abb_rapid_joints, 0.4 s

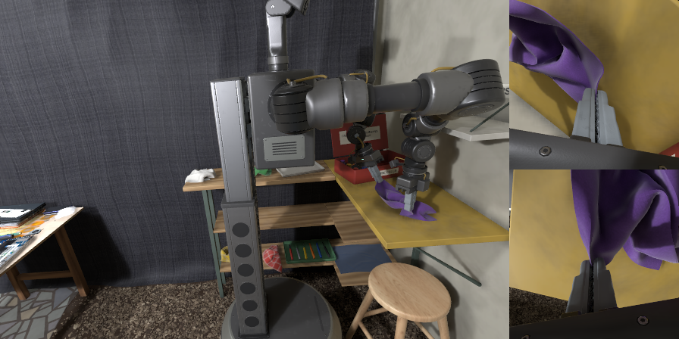R joints 95 9 -121 102 -59 -1 60, 469 -93 63, 0 0 -100, 85 53 0, 2. L joints 92 18 -120 129 -57 -44 35, 442 96 86, 42 -23 -88, -30 88 -37, 2. Torso joints 746. Base. Camera -5 -902 548, -5 93 -36, 100 2 -8
T_ROB_R: MoveAbsJ [94.8,9.2,-120.8,102.4,-59.5,-1.4,59.7], vmax, fine, tool0;
T_ROB_R: g_MoveTo 2.4;
T_ROB_L: MoveAbsJ [91.9,17.8,-120.5,128.7,-56.6,-44.2,34.7], vmax, fine, tool0;
T_ROB_L: g_MoveTo 1.9;
Set_torso [745.6];
Set_base [0.0,0.0,0.0];

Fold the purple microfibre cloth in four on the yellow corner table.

T_ROB_R: MoveAbsJ [96.4,9.8,-118.6,106.1,-61.9,-1.2,69.5], vmax, fine, tool0;
T_ROB_R: g_MoveTo 0.0;
T_ROB_L: MoveAbsJ [96.8,12.6,-120.6,128.5,-63.0,-34.4,59.5], vmax, fine, tool0;
T_ROB_L: g_MoveTo 0.0;
Set_torso [746.4];
Set_base [0.2,0.0,0.0];
